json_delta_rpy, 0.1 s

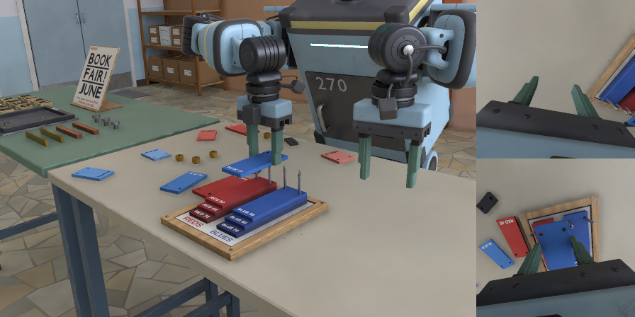R 500 33 109, -1 -1 -100, 7 100 -1, 55. L 519 312 136, 1 0 -100, 13 -99 0, 66. Base. Camera 1211 630 434, -68 -65 -33, -68 74 -5

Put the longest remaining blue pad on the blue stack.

{"right": {"position": {"x": 7.2, "y": 13.2, "z": 0.4}, "grip": 0.36}}
